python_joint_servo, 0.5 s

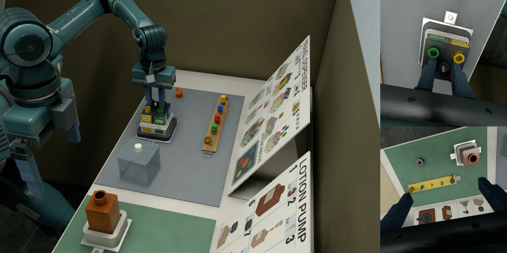R joints 155 37 -121 96 -41 99 -131, 371 -189 318, 0 0 -100, 0 100 0, 110. L joints 132 66 -124 120 -74 86 -41, 375 293 96, 0 0 -100, -100 0 0, 25. Torso joints 261. Base. Camera 681 -582 743, -18 76 -62, 97 23 1
right.servo_j([2.702, 0.646, -2.116, 1.682, -0.714, 1.735, -2.285])
right.gripper.move(0.110)
left.servo_j([2.296, 1.153, -2.166, 2.099, -1.295, 1.509, -0.722])
left.gripper.move(0.025)
torso.move(0.261)
base.move(0.000, 0.000, 0.000)

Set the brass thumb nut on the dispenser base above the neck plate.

right.servo_j([2.701, 0.646, -2.116, 1.681, -0.715, 1.735, -2.286])
left.servo_j([2.300, 1.063, -2.116, 1.964, -1.223, 1.552, -0.655])
left.gripper.move(0.033)
